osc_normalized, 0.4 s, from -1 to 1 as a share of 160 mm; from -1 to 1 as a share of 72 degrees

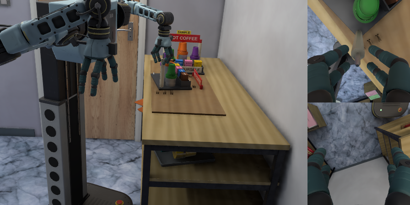R 318 -411 309, 0 0 -100, 0 100 0, 112, tips 19 -66 131, 19 66 131, -19 66 131, -19 -66 131. L 245 390 176, -1 0 -100, 97 -22 -1, 34, tips 18 25 131, 19 -25 131, -19 -25 131, -19 24 131. Base. Camera 750 -1176 619, -30 87 -39, 94 35 6

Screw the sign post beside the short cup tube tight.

[0.007, -0.001, -0.002, 0.000, 0.000, 0.000, -1.00, 0.000, 0.000, 0.000, 0.000, 0.000, 0.000, 0.000, 0.000, 0.000, 0.000, 0.000, 0.000, 0.043, -0.009, -0.003, 0.000, 0.000, 0.000, 0.40, 0.000, 0.000, 0.000, 0.000, 0.000, 0.000, 0.000, 0.000, 0.000, 0.000, 0.000, 0.000, -0.025, 0.000, 0.000]
